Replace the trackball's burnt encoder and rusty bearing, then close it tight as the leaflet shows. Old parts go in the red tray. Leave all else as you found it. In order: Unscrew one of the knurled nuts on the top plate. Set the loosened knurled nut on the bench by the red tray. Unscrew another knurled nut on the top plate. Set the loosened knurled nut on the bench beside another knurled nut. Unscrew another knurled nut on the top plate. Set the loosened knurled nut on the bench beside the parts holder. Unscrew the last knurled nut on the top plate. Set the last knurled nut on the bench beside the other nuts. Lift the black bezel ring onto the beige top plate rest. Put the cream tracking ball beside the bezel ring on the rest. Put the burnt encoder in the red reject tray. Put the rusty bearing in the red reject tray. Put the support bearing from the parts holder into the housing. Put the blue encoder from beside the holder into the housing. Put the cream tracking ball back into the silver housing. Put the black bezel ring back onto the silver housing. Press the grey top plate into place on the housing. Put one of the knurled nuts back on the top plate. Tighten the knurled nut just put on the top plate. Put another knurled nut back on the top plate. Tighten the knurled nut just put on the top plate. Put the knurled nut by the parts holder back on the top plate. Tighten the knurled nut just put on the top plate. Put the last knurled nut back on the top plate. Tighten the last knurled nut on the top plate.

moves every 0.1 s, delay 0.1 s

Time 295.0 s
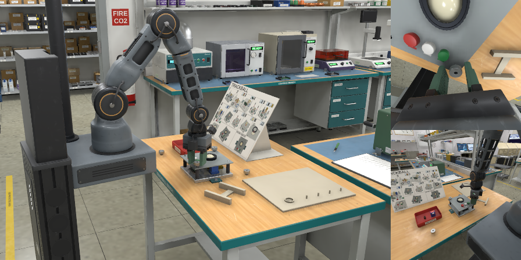C518 R502649613500600500590500457036e474520604

R503479501500494500500
R513481504500478500500
R525489508500460500503
R531499510499451500500
R532505511499448500500
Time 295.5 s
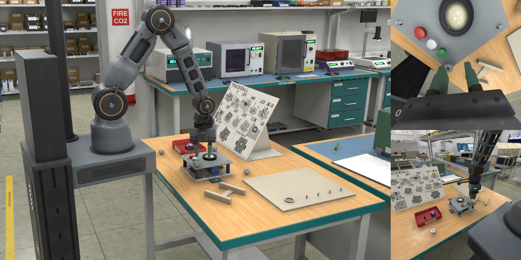C518 R509642615500600500600500497036e470517602

R532507511500447500500
R532507510500448500500
R532507510500448499500
R532507511500448499500
R532508511500447500500
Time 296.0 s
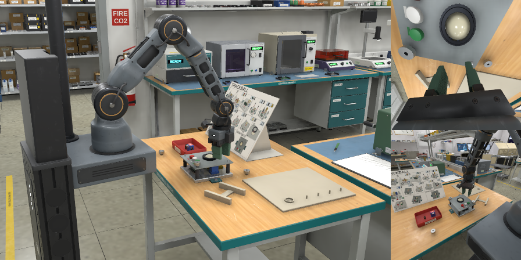C518 R527646621500600500558500581039e480525606

R532508510500448500500
R532507510500448500500
R532508511500448499500
R531514510500449499500
R528520509500454500500
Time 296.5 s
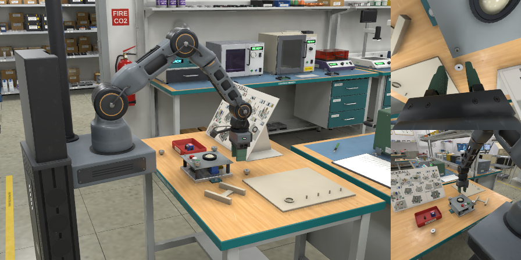C518 R544651627500600500465500594039e489536609

R519524506500469500500
R509524503500484499500
R503515501500494499500
hold
hold
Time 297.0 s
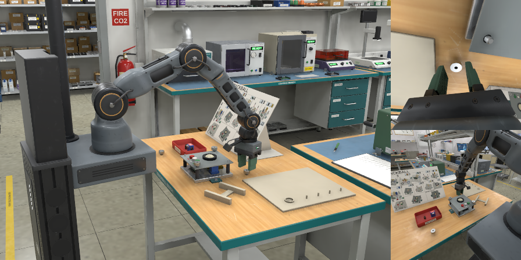C518 R551661630500600500431500572039e496549611

hold
hold
R499509500
R499517500500500500476
R500514500
hold
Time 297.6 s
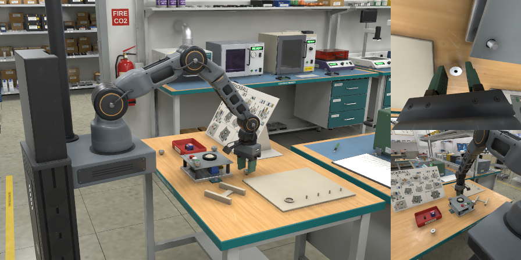C518 R551665629500600500431500573039e497551612

hold
hold
hold
hold
hold
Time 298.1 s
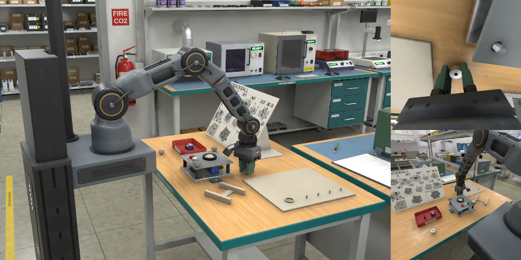C518 R551666629500600500431500573024e497552612

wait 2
R499487500500498500500
R498474500500493500500
R493467499500475500500
R488469498500458500500
R486476498500449500500
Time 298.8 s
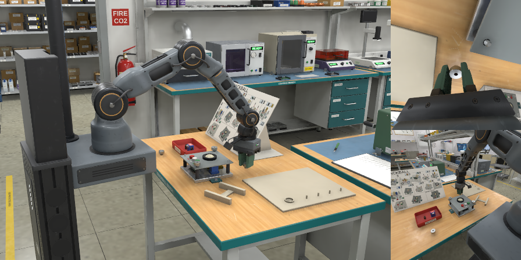C518 R550657629500600500420500559023e494545611

R485484498499446500500
R485489497499444500500
R485491497500444500500
R485492497500444500500
R485493498499444500500
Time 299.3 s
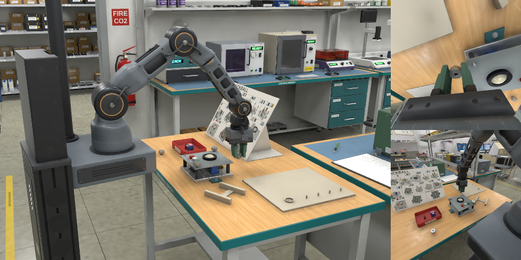C518 R542647628500600500407500463023e488535609

R485493498499444500500
R485495497500446500500
R487501497500453500500
R490507498500463500500
R495507499500479500500
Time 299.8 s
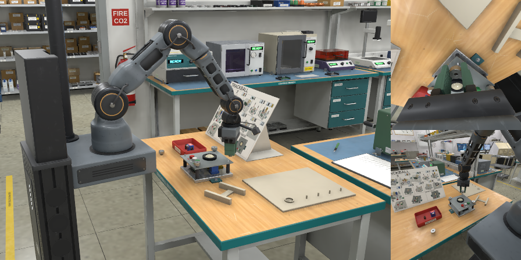C518 R534645627500600500473500404023e483529608

hold
R500500500500499500500
hold
hold
R500502500
R499505500
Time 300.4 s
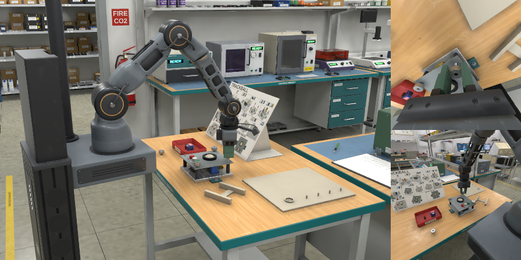C518 R532647626500600500499500400023e483530609

R500506500
R500506500
hold
hold
R499501500500523500500
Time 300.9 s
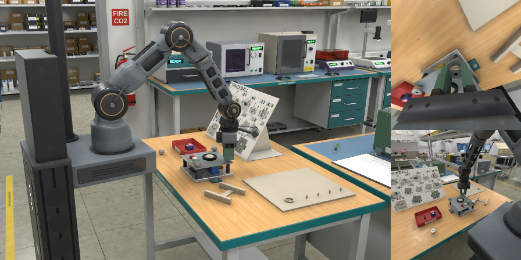C518 R532649626500600500499500400023e485531609

R499501500500547500500
R499501500500556500500
R499501500501558500500
R499501500501557500500
R500501500501557500500
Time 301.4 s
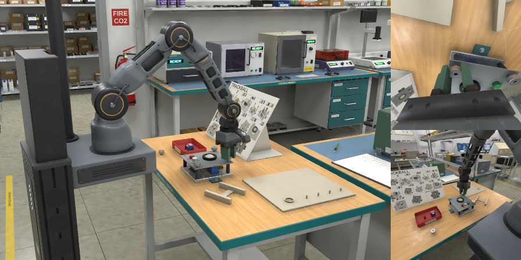C518 R532649626500600500422500437023e485531609

R500501500501557500500
R500501500501557500500
R500501500501558500500
R500501500501558500500
R500501500501558500500
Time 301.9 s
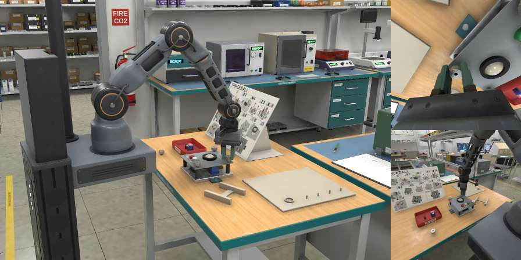C518 R532649626500600500408500538023e485531609

R500501500501557500500
R500501500501557500500
R501501500501557500500
R501501500501557500500
R501501500501557500500
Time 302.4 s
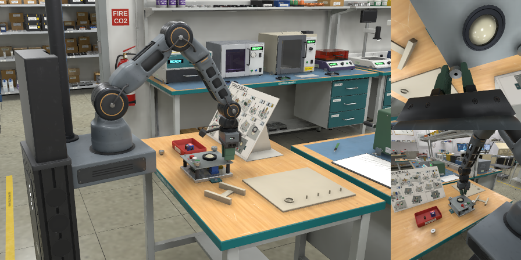C518 R532649626500600500479501598023e485531609

R501501500501557500500
R501501499501558500500
R501501499501557500500
R501501499501557500500
R501501499501557500500
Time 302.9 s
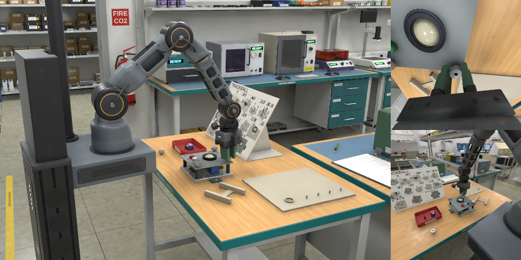C518 R532649626500600499576501565023e485531609

R500501499500557500500
R500501499500557500500
R500501499500557500500
R500501499500557500500
R500501499500554500510
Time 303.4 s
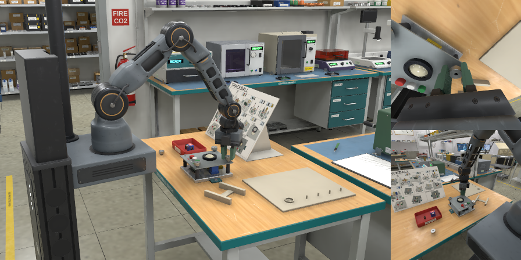C518 R532649626500600500589500455023e485531609

R500501499500534500509
R500501499500512500500
hold
hold
hold
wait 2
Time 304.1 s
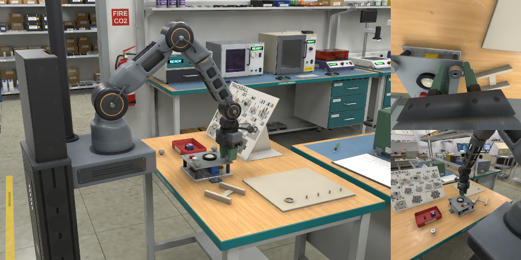C518 R532650626499600500564500423032e485532609

R500499500500476500500
R500499500500453500500
R500500500500444500500
R500500500500444500500
R500500500500444500500
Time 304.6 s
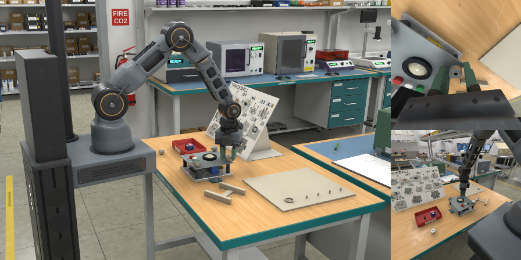C518 R532650626500600500595500468032e485531609

R500500500500443500500
R500500500500444500500
R500500500500444500500
R500500500500444499500
R500500500500444499500
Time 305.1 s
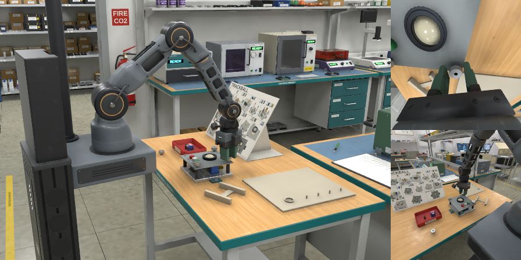C518 R532650626500600500567500574032e485531609

R500500500499443500500
R500500500499444500500
R500500500500444500500
R500500500500444500500
R500500500499444500500
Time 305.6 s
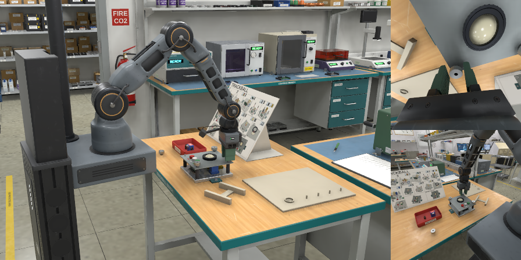C518 R532650626500600500468500595032e485531609

R500500500499444500500
R500500500500444500500
R500500499500444500500
R500500500500443500500
R500500500500444500500
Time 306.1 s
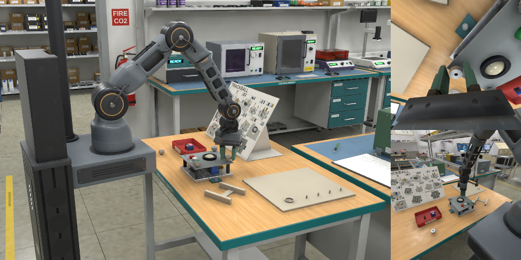C518 R532650626500600500402500519032e485531609

R500500500499444500500
R500500500499444499500
R500500500500444500500
R500499500500444500500
R500500500500444500500
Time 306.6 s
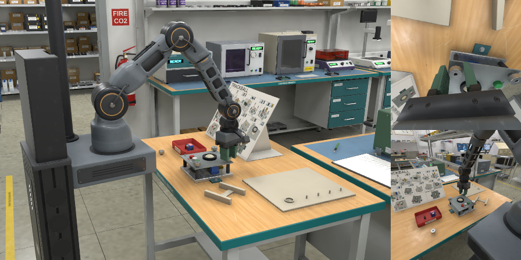C518 R532650626500600500435500424032e485531609

R500500500500448500483
R500500500500467500500
R500500500500488500500
hold
hold
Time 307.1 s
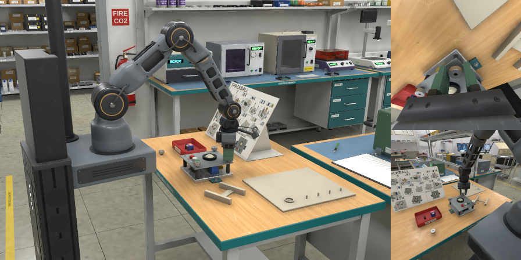C518 R532650626499600500491500400028e485531609

hold
R500500499500504500500
R500500499500524500500
R500500499500545500500
R500500499500554500500
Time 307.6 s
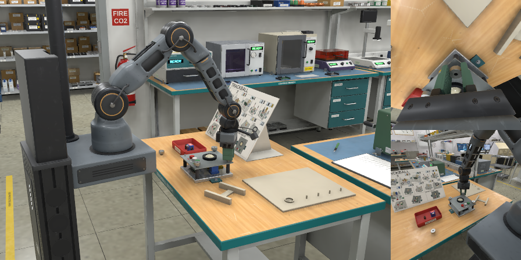C518 R532650626500600500467500406023e485531609

R500500500500556500500
R500500500500557500500
R500500500500557500500
R500500500501556500500
R500500500501556500500
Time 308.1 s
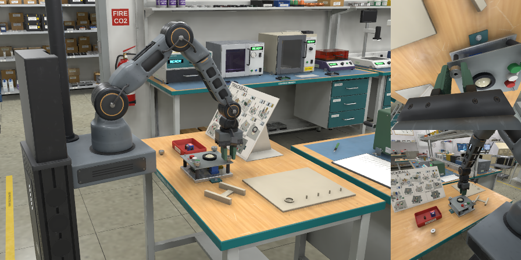C518 R532650626500600500404500471023e485531609

R500500500500556500500
R500499500500556500500
R500499499501557500500
R500499499501557500500
R500499499500557500500
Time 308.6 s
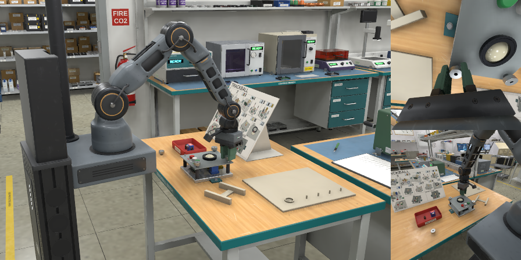C518 R532650626500600500435500576023e485531609

R501499499500556500500
R501499499501556500500
R501499499501557500500
R500499499501556500500
R500499499501556500500
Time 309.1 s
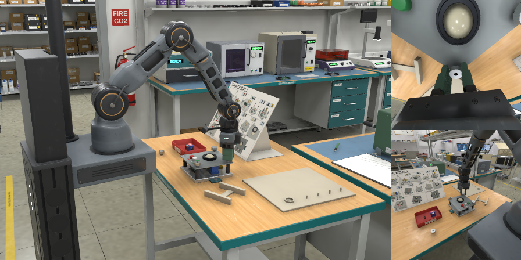C518 R532650626500600500535500594023e485531609

R500499499501557500500
R500499499501557500500
R500499499500556500500
R500499499500556500500
R500499499500556500500
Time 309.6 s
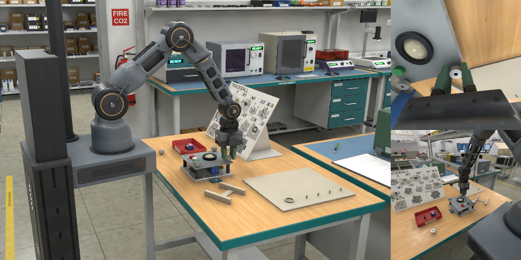C518 R532650626500600500599500516023e485531609

R500499499500556500500
R500499499500556500500
R500499499500553500510
R500499499501533500509
hold
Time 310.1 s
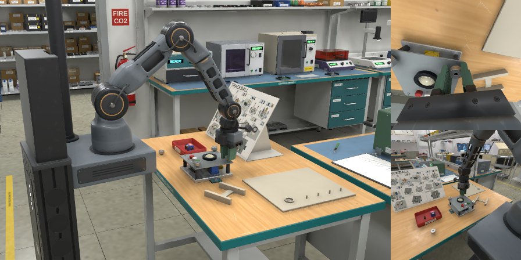C518 R532650626499600500567500426023e485531609

hold
hold
hold
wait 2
R500500500499477500500
R500500500499453500500
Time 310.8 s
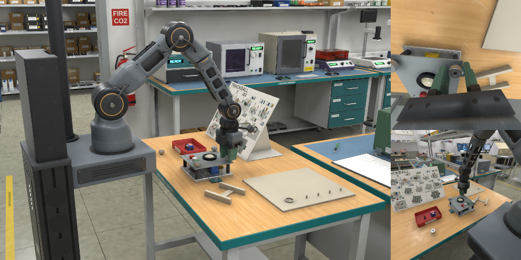C518 R532650626500600500564501423032e485531609

R500500500500444500500
R500500500500444500500
R500500500500444500500
R500500500500443500500
R500500500500443500500
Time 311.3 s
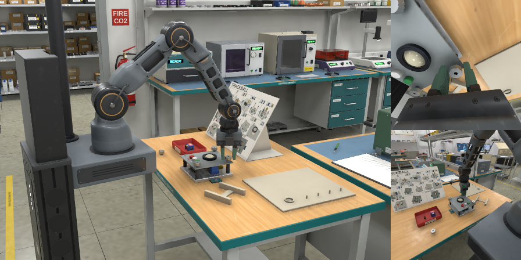C518 R532650626500600500600500509032e485531609

R500500500500444500500
R500500500500444500500
R500500500500444500500
R500499500500443500500
R500499500500444499500
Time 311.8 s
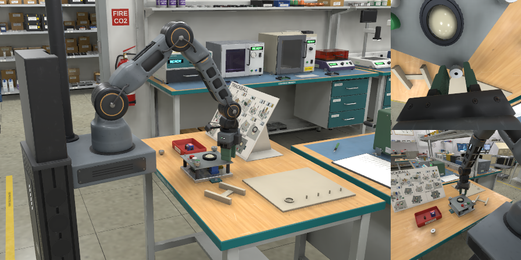C518 R532650626500600500540500592032e485531609

R500500500500444499500
R500501500499444500500
R501500500499444500500
R500500500500444500500
R500500500500444500500
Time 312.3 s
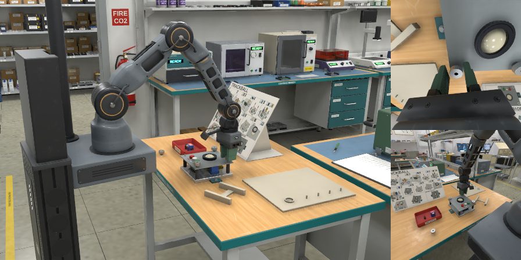C518 R532650626500600500440500580032e485531609

R500500500499443500500
R500500500499444500500
R500500500500443500500
R500500500500443500500
R500500500500445500500
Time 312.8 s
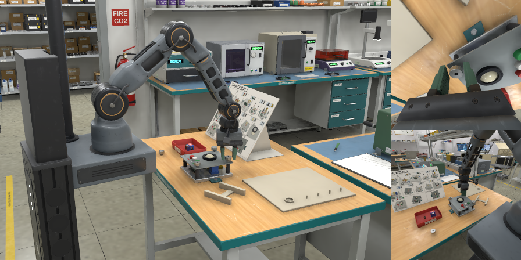C518 R532650626500600500401500486032e485531609

R500500500500445500500
R500500500500443499500
R500500500500443499500
R500499500500448500483
R500499500500467500500
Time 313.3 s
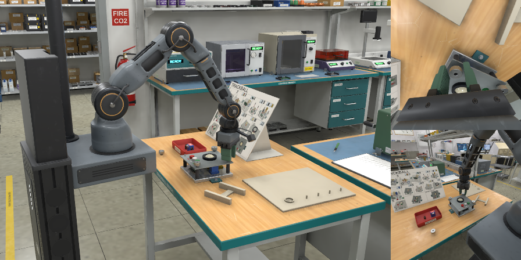C518 R532650626500600500462500407032e485531609

R500500499500488500500
hold
hold
hold
hold
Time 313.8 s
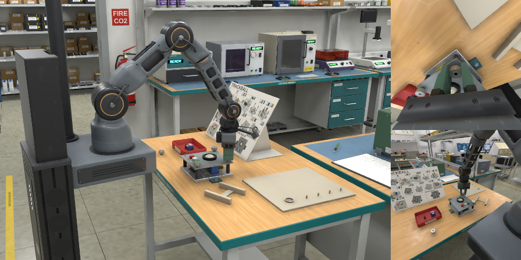C518 R532649626500600501491501400024e485531609

hold
R500500500499504500500
R500500500500523500500
R500500500500544500500
R500500499500554500500
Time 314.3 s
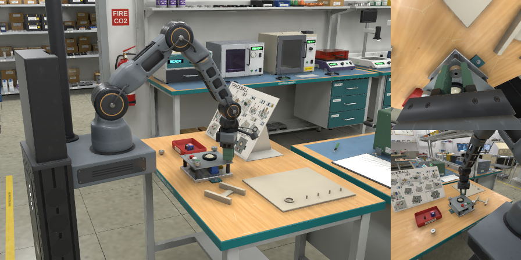C518 R532650626500600500468500405023e485531609

R500500500500557500500
R500500500500557500500
R500500500501557500500
R500500500501556500500
R500500500501556500500
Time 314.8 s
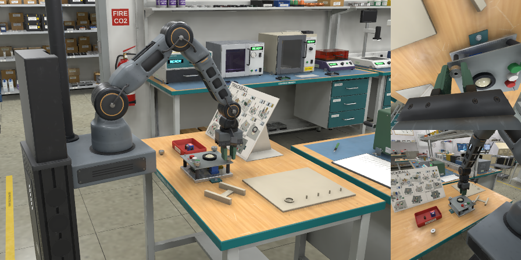C518 R532650626500600500402500482023e485531609

R500500500501556500500
R500500500501557500500
R501500500501557500500
R501500500501556500500
R501500500501556500500
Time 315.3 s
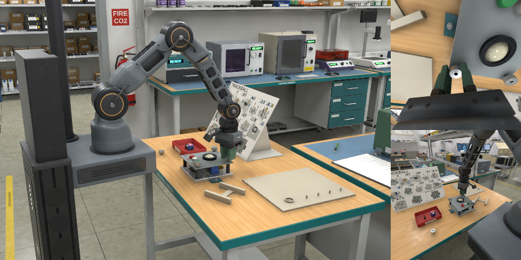C518 R532650626500600500435500576023e485531609

R501500500501557500500
R501500500501556500500
R501500499501556500500
R501500499501556500500
R501500499501556500500
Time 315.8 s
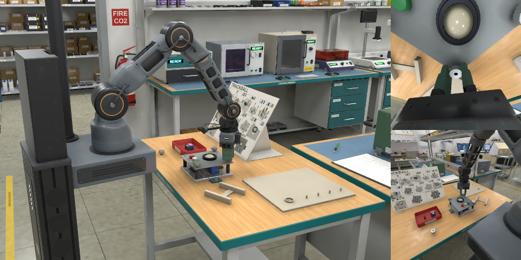C518 R532650626500600499535501594023e485531609

R501499499501556500500
R501499499501557500500
R501499499501556500500
R500499499500556500500
R500499499500557500500
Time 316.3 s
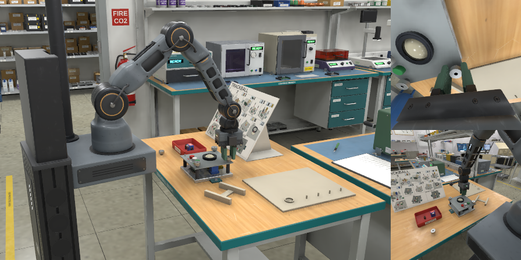C518 R532650626500600500599500516023e485531609

R500499499500556500500
R500499499500556500500
R500499499500553500510
R500499499500533500509
hold
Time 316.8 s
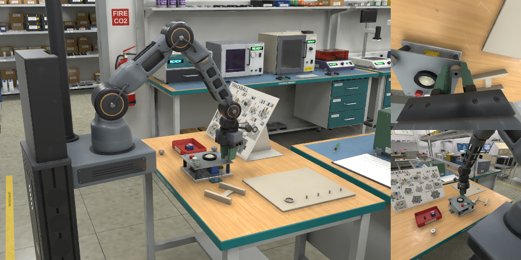C518 R532650626500600500567500426023e485531609

hold
R500499499500500500500
hold
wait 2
R500500500500476500500
R500500500500453500500
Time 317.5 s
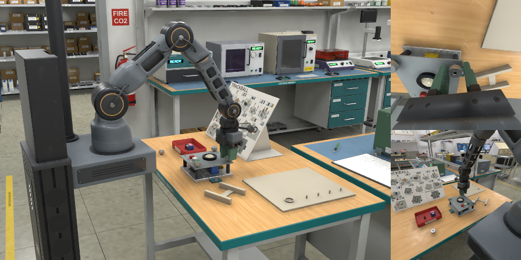C518 R532649626500600500564500423032e485531609

R500500500500444500500
R500500500500443500500
R500500500500444500500
R500500500500444500500
R500500500500444500500
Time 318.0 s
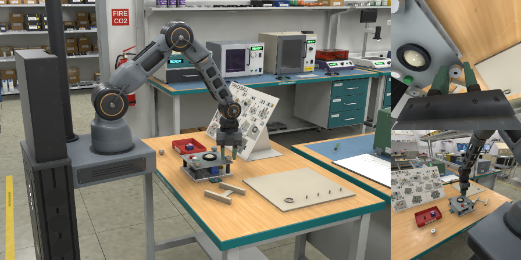C518 R532649626500600500600500510032e485531609

R500500500500444500500
R500500500500443500500
R500500500500444499500
R500500500500445499500
R500500500499443500500
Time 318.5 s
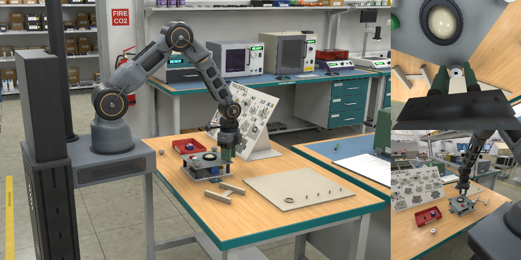C518 R532650626500600500541500591032e485531609

R500500500499443500500
R500500500500444500500
R500500500500444500500
R500500500499444500500
R500500500499444500500
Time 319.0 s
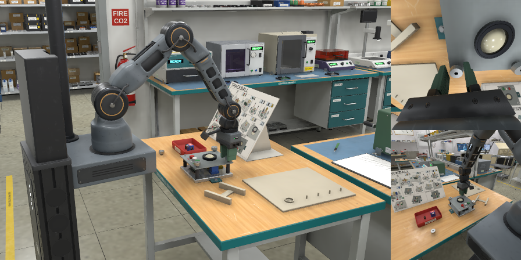C518 R532650626500600500440500580032e485531609

R500500500500444500500
R500500500500443500500
R500500500500444500500
R500500500500444500500
R500500500500444499500
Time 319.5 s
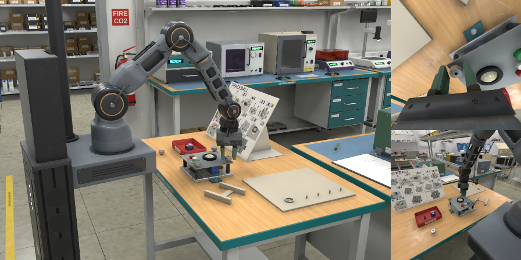C518 R532650626500600500401500487032e485531609

R500500500500443499500
R500500500499443500500
R500500500499444500500
R500500500500448500483
R500499500500467500500
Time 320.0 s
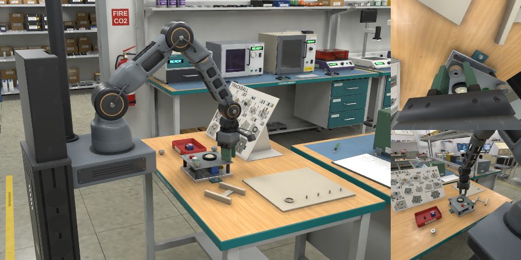C518 R532650626500600500462500407032e485531609

R500499499500488500500
R500500500
hold
hold
R500500499500504500500
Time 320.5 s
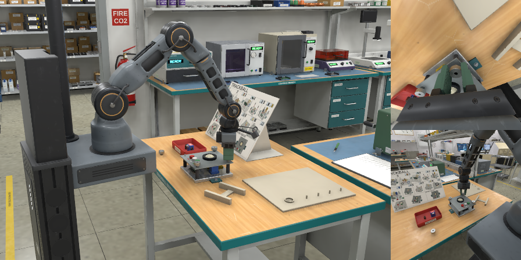C518 R532649626500600500491500400023e485531609

R500500499500524500500
R500500499500545500500
R500500500500554500500
R500500500501557500500
R500500500501556500500
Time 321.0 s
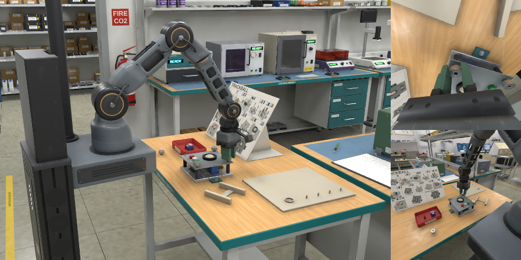C518 R532650626500600500432500427023e485531609

R500500500501557500500
R500500500500556500500
R500500500500556500500
R500500500500557500500
R500500500501556500500
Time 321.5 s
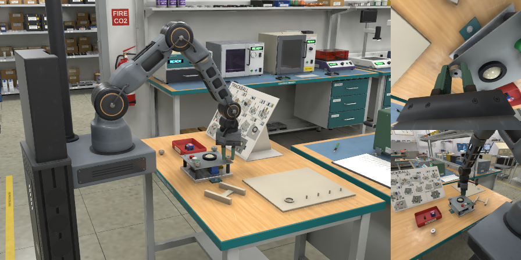C518 R532650626500600500403500523023e485531609

R501500500501557500500
R501500500500556500500
R501500500500557500500
R501500500501557500500
R501500500501556500500
